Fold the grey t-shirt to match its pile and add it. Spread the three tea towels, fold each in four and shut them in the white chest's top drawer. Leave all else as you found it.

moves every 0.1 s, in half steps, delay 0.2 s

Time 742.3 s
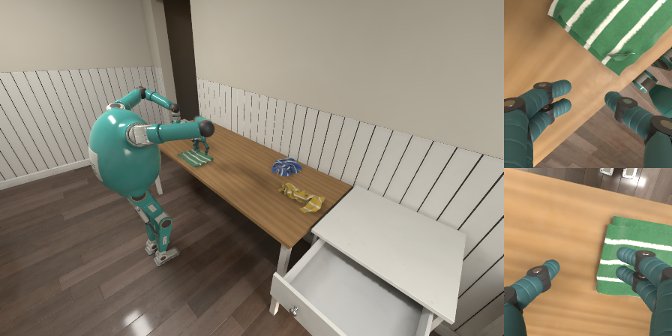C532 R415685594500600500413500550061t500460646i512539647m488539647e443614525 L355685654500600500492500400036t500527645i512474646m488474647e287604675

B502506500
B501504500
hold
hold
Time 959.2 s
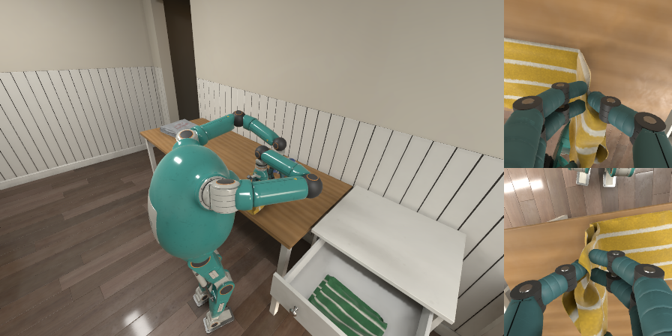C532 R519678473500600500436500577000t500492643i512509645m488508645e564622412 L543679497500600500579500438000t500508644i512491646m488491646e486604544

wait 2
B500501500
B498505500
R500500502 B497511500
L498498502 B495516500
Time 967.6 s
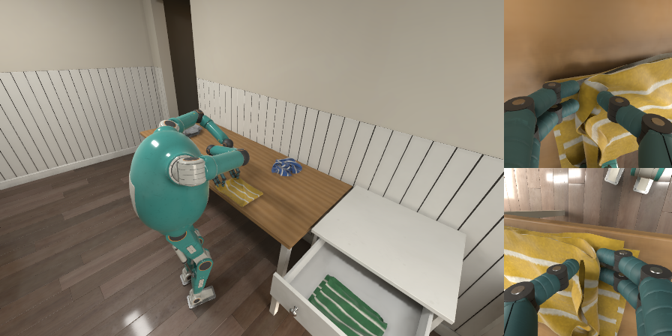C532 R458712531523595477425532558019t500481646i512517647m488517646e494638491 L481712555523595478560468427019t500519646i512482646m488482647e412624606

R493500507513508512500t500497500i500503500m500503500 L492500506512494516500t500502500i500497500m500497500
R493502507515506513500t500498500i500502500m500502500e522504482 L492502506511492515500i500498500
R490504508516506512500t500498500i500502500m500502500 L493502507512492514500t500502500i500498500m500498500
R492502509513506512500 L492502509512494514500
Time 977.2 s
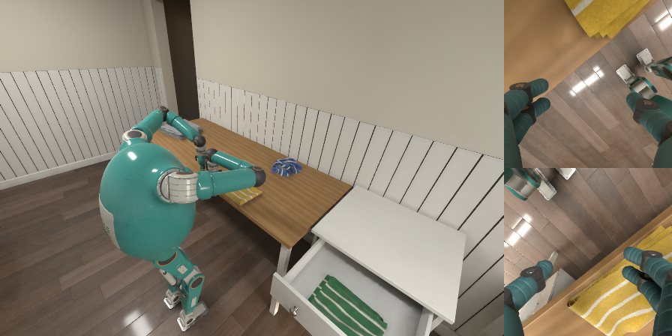C532 R458697497503600506495494600078t500452646i512547647m488547647e515638443 L433697536503600506498506400086t500552646i512449647m488449647e371610564

R547516489506530498500t500497500i500503500m500503500 L529516489506538498500
R546518487504532500500t500494500i500506500m500506500 L526518488504536500500t500505500i500495500m500495500
R546514490506532498500t500498500i500503500m500503500 L526516488504536500500
R544516491506530498500t500494500i500506500m500506500 L526516488506536498500t500505500i500495500m500495500
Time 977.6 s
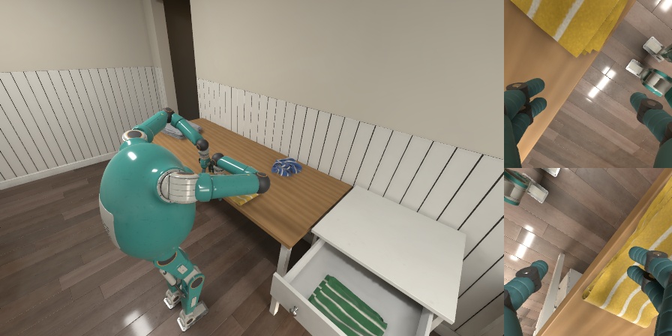C532 R467701495504599509515490598088t500447646i512552647m488552647e518640437 L438700533506599509474510404093t500556646i512445647m488446647e377611564

R546518490504530500500t500497500i500503500m500503500 L527518487506538498500m500497499
R546518490504530500500t500493500i500507500m500507500 L527518487504538500500t500504499i500496499m500495499
R546516490506530498500t500497500i500503500m500503500 L526516488504536500500
R542514492506528498500t500494500i500506500m500506500 L524516489506532498500t500504500i500496500m500496500
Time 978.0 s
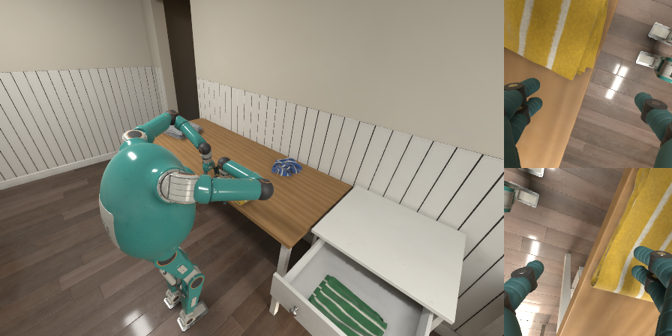C532 R477704493507599512537487592099t500442646i512557647m488557647e521642428 L444704531509599511448514416103t500561646i512440647m488441647e383614563

R533514493504524500500t500497500i500503500m500503500 L522514491504528500500
R527510494503520501500t500496500i500504500m500504500 L516510492502522499500t500503500i500497500m500497500
R521508496503514501500 L511506495502516499500
L506504498502508499500m500499500
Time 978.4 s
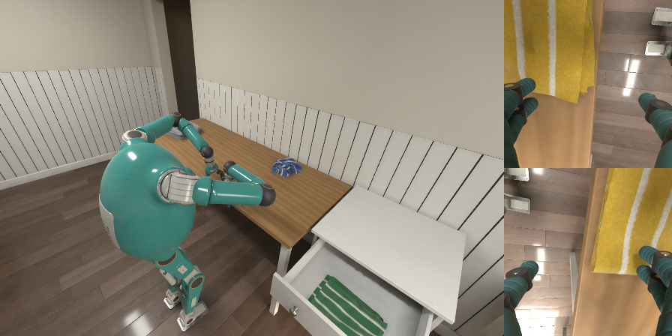C532 R487708491510599514557483580111t500436646i512563647m488563647e523644420 L450708528512599511428517433113t500566646i512436647m488436647e389616561

Le505494497
R500500500
hold
hold
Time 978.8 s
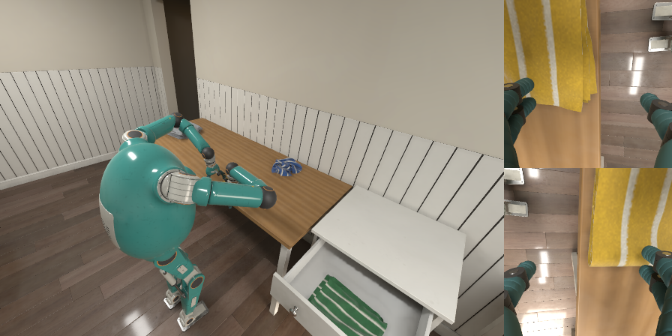C532 R489708491511598514561482578115t500434646i512565647m488565647e523645419 L451708528514598511424518437115t500567645i512435647m488434646e390615560

hold
L498500501
R498502501
hold
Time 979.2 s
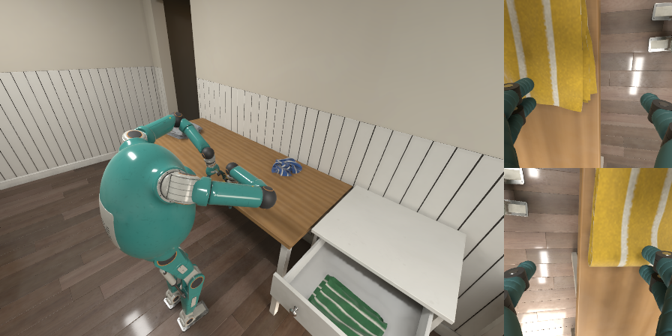C532 R489709491511598514560482578115t500434646i512565647m488565647e523645419 L451708528513598511424518437115t500567645i512435647m488434646e390616560

hold
hold
E493494
E474478
E455463
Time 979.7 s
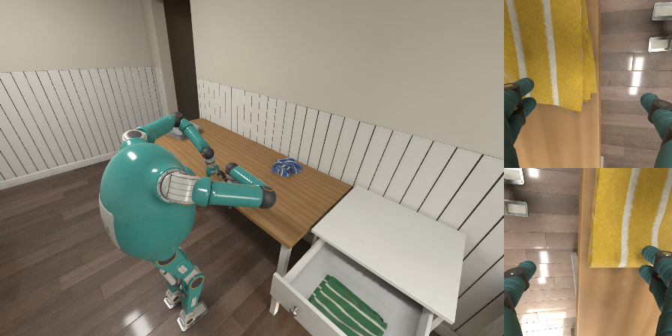C532 R489709491511598514560482578115t500434646i512565647m488565647e523645419 L451709528513598511425518437115t500567645i512435647m488434646e390616560

E451459
E465470
hold
hold
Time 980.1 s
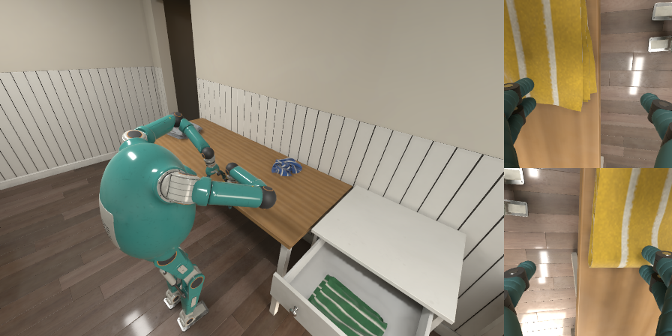C532 R489709491511598514560482578115t500434646i512565647m488565647e523645419 L451709528513598511425518437115t500567645i512435647m488434646e390616560

hold
hold
hold
hold
R501504499500502500500 L500506500
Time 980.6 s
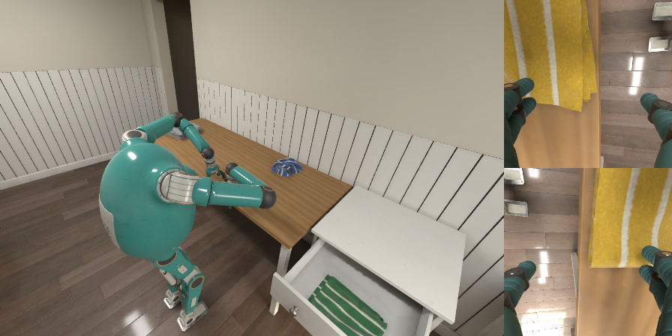C532 R489709491511598514560482578115t500434646i512565647m488565647e523645419 L451708528513598511425518437115t500567645i512435647m488434646e390616560

R501510499t500501500m500501500 L501512501t500499500i500501500m500501500
R501518499m500500499 L500518503
R501522499500502500500i500501500m500501500 L500522503500498500500t500499500
R501522499t500504501i500498501m500498501 L500524503m500501500
R503522500t500501500i500498500m500498500 L501524501i500501500
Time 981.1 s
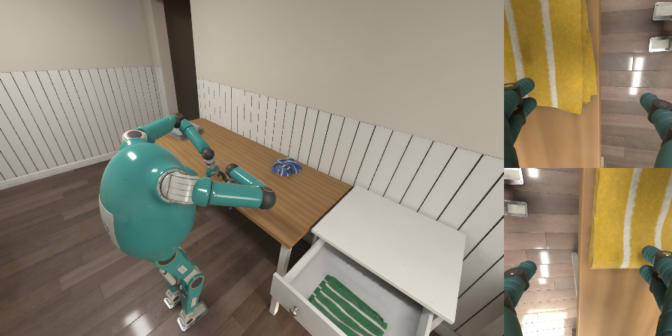C532 R489711491511598514561482577114t500434646i512565647m488565647e523646419 L451711528513598511425518437114t500566645i512435647m488435647e390617560

R503522500501502499500t500503500m500497500 L501522501501498499500t500496501i500504501m500504501
R500522500t500499499i500499499m500499499 L501522501t500499500i500501500m500501500
R500516500t500502500i500499500m500499500e500502503 L501518501
R500510500t500506501i500496501m500495501 L500512500
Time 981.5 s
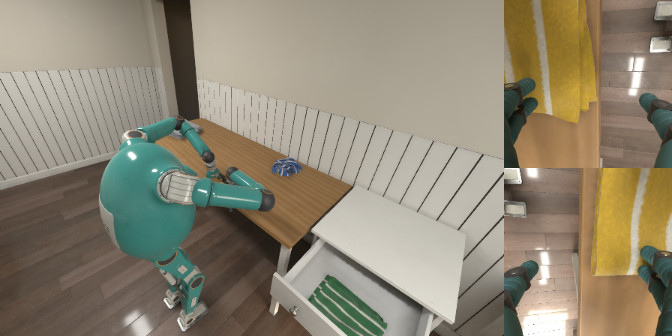C532 R489716490512598514562482576109t500437646i512563647m488563647e522649418 L451716529514598512426518436110t500564646i512438647m488437647e391622560

R501508499t500499500i500499500m500498501 L500506500
R500504500500500500500m500497500 L501502501501500499500
Ri500502499m500498500
hold
